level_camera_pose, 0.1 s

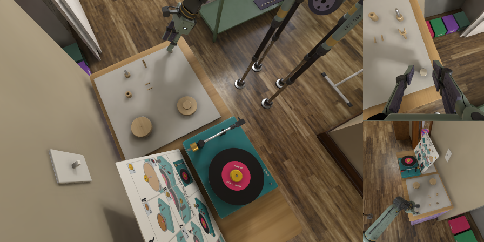R -72 617 529, -50 86 -8, -15 0 99, 43. Base. Camera 683, -4 96 29, 100 4 0
R482654382450586492485500599043 B500500500

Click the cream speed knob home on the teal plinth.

R482654382450586493485500599043
